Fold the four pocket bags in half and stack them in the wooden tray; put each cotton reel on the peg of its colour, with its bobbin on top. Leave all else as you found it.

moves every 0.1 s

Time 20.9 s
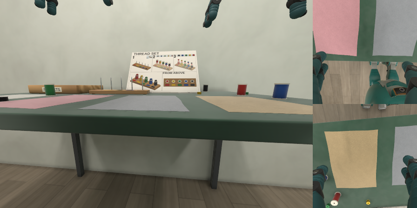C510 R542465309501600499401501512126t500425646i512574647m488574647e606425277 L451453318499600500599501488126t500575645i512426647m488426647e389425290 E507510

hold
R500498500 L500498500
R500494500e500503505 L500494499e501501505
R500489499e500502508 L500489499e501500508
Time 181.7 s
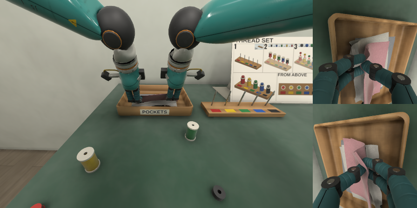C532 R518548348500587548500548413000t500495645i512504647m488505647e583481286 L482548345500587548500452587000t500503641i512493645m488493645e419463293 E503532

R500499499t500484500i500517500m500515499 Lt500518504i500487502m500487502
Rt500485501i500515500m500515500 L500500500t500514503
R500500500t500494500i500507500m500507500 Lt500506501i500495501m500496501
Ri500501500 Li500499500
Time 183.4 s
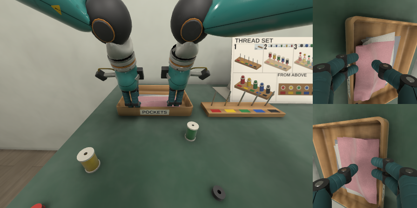C532 R518545335500589546499546411022t500479645i512519646m488519646e585479281 L482545333501589546501454589022t500520645i512481647m488481647e418460289 E503532

R499489485495500500500 L500489486495500500500
R500483482492500500500t500495500i500505500m500505500 L500483484492500500500t500504500i500496500m500496500
R501479480490500499500 L500479482491500500500t500504500i500496500m500496500
R500478479490500499500t500496500i500504500m500504500e502482502 L500478480490500501500t500504500
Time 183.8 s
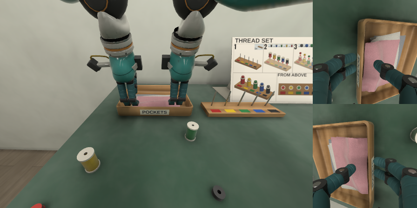C532 R518539331500594535500535406031t500475645i512523646m488523646e587476285 L482538330501593536500464593031t500525645i512477647m488477647e416456291 E503532

R499477478490500500500t500496500i500504500m500504500 L499477481489500501500t500504500i500495500m500495500
R500478478490500500500t500496500i500505500m500505500 L500478481489500500500t500503500
R500479480490500500500t500495500i500505500m500505500 L500479482490500500500t500505500i500495500m500495500
R500482482491500500500 L500481484492500500500e498486496
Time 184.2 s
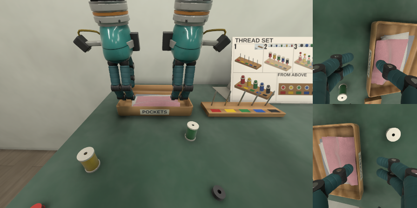C532 R517529321500598522500522402041t500470645i512529646m488529646e588470286 L482529321500598521500479598040t500529646i512472647m488472647e414450289 E503532

R500488488494500500500t500498500 L500487490494500500500
R500493494497500500500 L500493495
hold
hold
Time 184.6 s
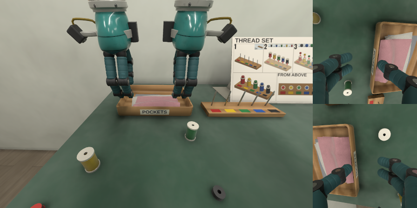C532 R517527319500598518500518402044t500469645i512530646m488530646e588468286 L482526319500598518500482598043t500531646i512470647m488470647e413447289 E503532

hold
R500500500
B500498500
B500495500
B500492500
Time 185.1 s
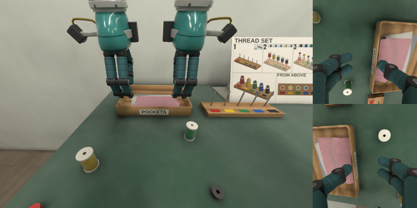C532 R518526315500598518499518402044t500469645i512530646m488530646e588467281 L483526315501598518501482598043t500531646i512470647m488470647e414446285 E503532

B500490500
B500488500
B500485500
B500482500
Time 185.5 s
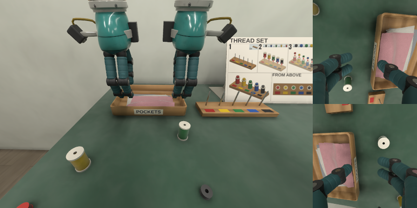C533 R516528314500598518498518402044t500469645i512530646m488530646e586469280 L481528315501598518502482598043t500531646i512470647m488470647e411448286 E503532

B500480500
B500479500
B500477500
B500474500
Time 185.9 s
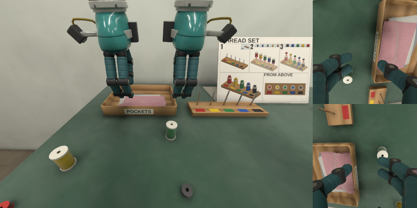C532 R518525316500598518499518402044t500469645i512530646m488530646e587466282 L482525316501598518501482598043t500531646i512470647m488470647e412445286 E503532

B500472500
B500470500
B500468500
B500467500
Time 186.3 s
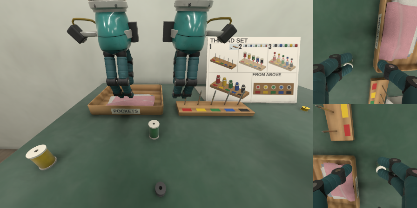C532 R518526315500598518499518402044t500469645i512530646m488530646e587467281 L482526316501598518501482598043t500531646i512470647m488470647e412446286 E503532

B500466500
B500465500
B500463500
B500462500
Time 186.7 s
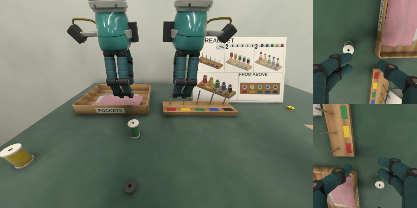C532 R517528311500598518499518402044t500469645i512530646m488530646e585469277 L481528311501598518501482598043t500531646i512470647m488470647e411448281 E503532

B500461500
B500461500
B500460500
B501459500
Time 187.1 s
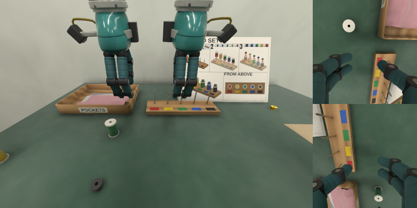C532 R518527314500598518499518402044t500469645i512530646m488530646e587469280 L483527314501598518501482598043t500531646i512470647m488470647e412448285 E503532

B501459500
B500459500
B500460500
B500460500
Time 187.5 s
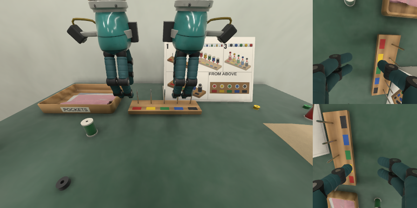C532 R518528314500598518500518402044t500469645i512530646m488530646e587469281 L483528314500598518500482598044t500531646i512470647m488470647e412449284 E503532

B500460500
B500460500
B500461500
B500462500
